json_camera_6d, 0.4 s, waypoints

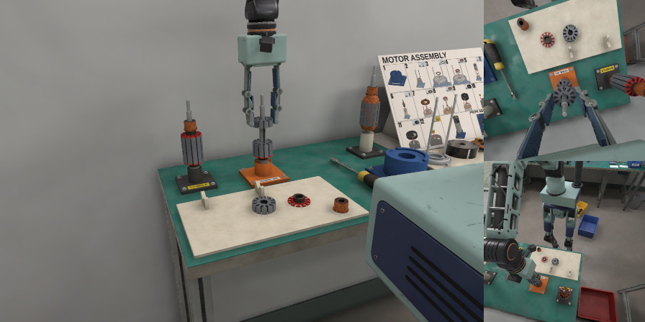R 49 -109 797, 3 92 39, -94 16 -29, 49. Base. Camera 362, -4 -92 -38
{"arm": {"position": [0.049, -0.109, 0.797], "rotation": [0.327, 0.354, -0.876, -0.944, 0.155, -0.290], "gripper": 0.049}, "base": [0.000, 0.000, 0.000]}

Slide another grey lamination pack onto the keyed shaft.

{"arm": {"position": [0.049, -0.104, 0.800], "rotation": [0.327, 0.354, -0.876, -0.944, 0.155, -0.290], "gripper": 0.039}, "base": [0.000, 0.000, 0.000]}
